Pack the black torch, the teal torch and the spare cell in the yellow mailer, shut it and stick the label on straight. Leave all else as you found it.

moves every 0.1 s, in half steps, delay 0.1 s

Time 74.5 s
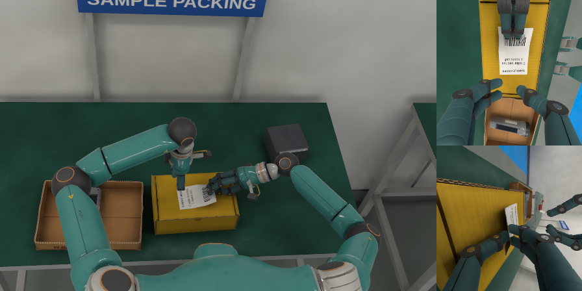C552 R535841472413548487452412493000t500493644i512505646m488506646e634816422 L507824468501600505514505401022t500521645i512481646m488481646e444780428

R500500500500504500500 L512538507
R500502498500504500500 L516550509
R500500498500506500500 L516552509
R500500498500506500500 L514548507
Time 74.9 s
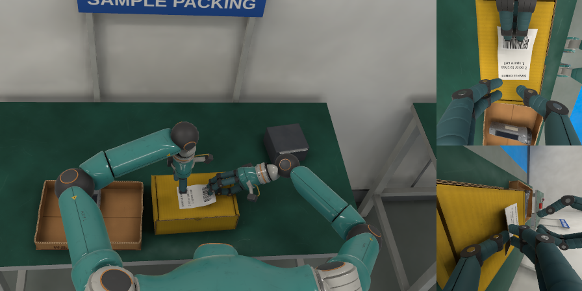C552 R535841472413548490452413494000t500493644i512505646m488507646e635816421 L510833469501600505514505401022t500520645i512481646m488481646e447785429

R500500500500504500500 L512542505500498500500
L506534502
L502530500
L500524500
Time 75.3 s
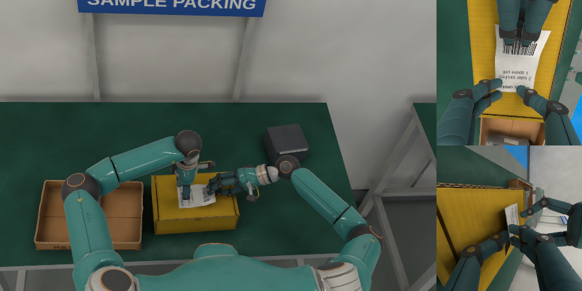C552 R535841472413549492452413496000t500493644i512505646m488507646e636816421 L512842470501600505515505401022t500520645i512481646m488481646e449789428

L500518500
L500512500
hold
R500502500
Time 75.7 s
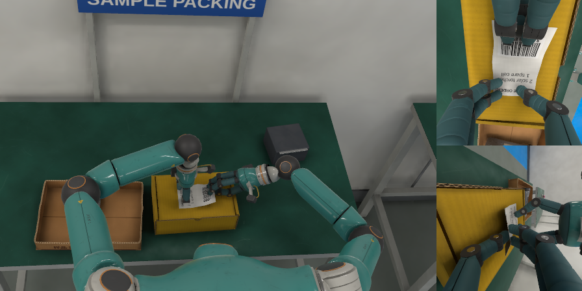C552 R535841472413549492452413496000t500493645i512505646m488507646e636816421 L512844470501600505515505401022t500520645i512481646m488481646e449789428

hold
Rt500505498i500496498m500495498
Rt500502499i500498499m500498499
Rt500499500i500501500m500501500 Lt500501501
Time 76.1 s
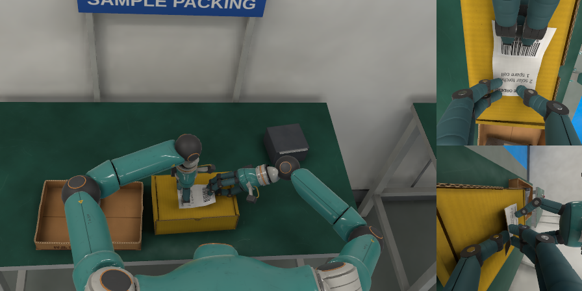C552 R535842472413549492452413496000t500493645i512506646m488507646e636816421 L512844470501600505515505401022t500520645i512481646m488481646e449789428

Rt500498500i500502500m500502500
Rt500496500i500504500m500503500 Lm500500501
Rt500495500i500505500m500505500
Rt500491501i500508500m500507500
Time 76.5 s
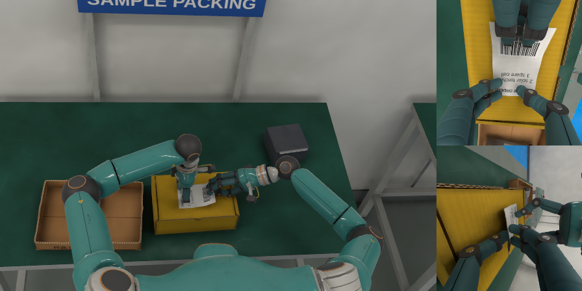C552 R535842472413548492452413496000t500491644i512508646m488509647e636816421 L512844470501600505515505401022t500520645i512481646m488481646e449789428

Rt500490501
Rt500490501
Rt500491501
R506506502t500489500i500505500m500504500 Lm500499500
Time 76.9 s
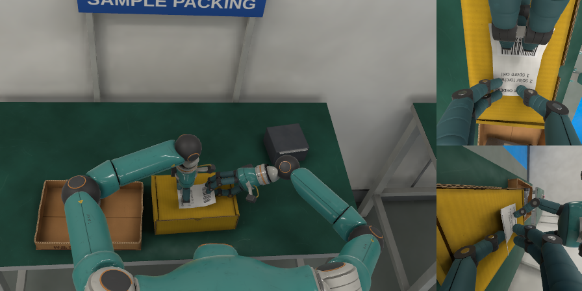C552 R534841472413549492452413496014t500484645i512515646m488515647e636816421 L512844470501600505515505401022t500520645i512481646m488481647e449789428

R516506503t500488500i500505500m500505500 Lt500501501
R526504505t500489500
R540502506t500491500
R558500511500502500500t500486500i500505500m500505500
